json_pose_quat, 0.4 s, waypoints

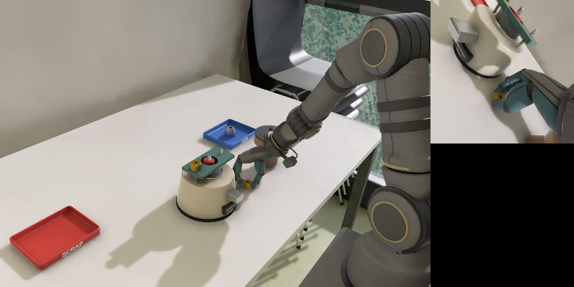R 428 -119 757, 0 0 -100, 94 34 0, 15, tips 13 26 104, 20 51 105, 6 55 105. Base. Camera 27 594 1334, 50 -71 -50, -79 -61 6
{"arm": {"position": [0.428, -0.119, 0.757], "rotation": [0.000, -0.575, -0.818, -0.003], "gripper": 0.015, "thumb": [0.013, 0.026, 0.104], "index": [0.020, 0.051, 0.105], "middle": [0.006, 0.055, 0.105]}, "base": [0.000, 0.000, 0.000]}

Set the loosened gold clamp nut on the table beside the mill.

{"arm": {"position": [0.428, -0.119, 0.756], "rotation": [-0.001, -0.574, -0.819, -0.003], "gripper": 0.020, "thumb": [0.012, 0.023, 0.104], "index": [0.020, 0.055, 0.105], "middle": [0.006, 0.059, 0.105]}, "base": [0.000, 0.000, 0.001]}
